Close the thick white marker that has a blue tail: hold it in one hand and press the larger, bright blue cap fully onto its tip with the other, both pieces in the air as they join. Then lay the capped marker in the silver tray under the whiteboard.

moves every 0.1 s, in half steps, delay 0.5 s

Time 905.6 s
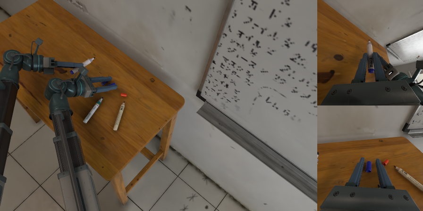C562 R473747407573552544552499414035e435714355 L441736420592534519540418458017e384714382

R501496498500500500497
hold
R501496498500500500497
hold
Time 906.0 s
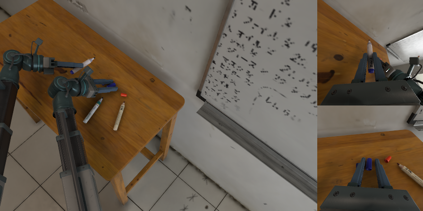C562 R473751407569559542552500414029e437714356 L441736420592534519540418458017e384714382

R498496499500500500497
hold
R500496500502500501497
R501496498
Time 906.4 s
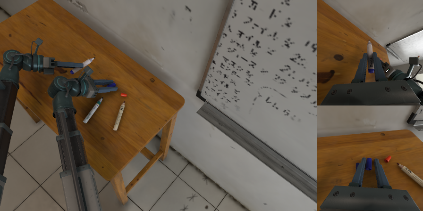C562 R473751407569559542552500414026e437714356 L441736420592534519539418458017e384714382

R501498498500500500497
hold
hold
hold
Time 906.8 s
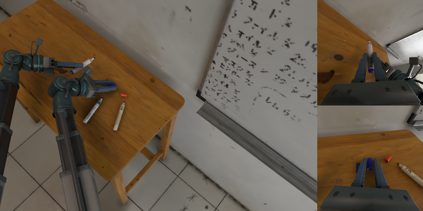C562 R473751407570559542552500414020e437714357 L441736420592534519539418458017e384714382

R501488498502500497500 L495494506504500498500
R501478498506500492500 L488490516510500497500
R503462500512500484500 L476482529520498497500
R506448502516500479500 L467478540527498498500
R513450510521496486500 L472478537528500499500
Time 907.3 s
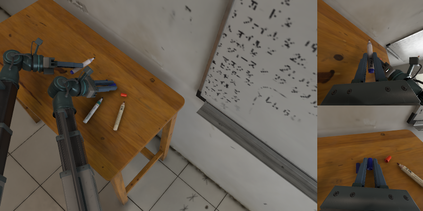C562 R473751407569559542552500414017e437714357 L441736420592534519539418458017e384714382

R523460520526494495500 L488480523523500500500
R532474524528490506500 L523488492508504499500
R537486528528488516500 L555498464496508499500
R535490526529486522500 L575504444489510502500
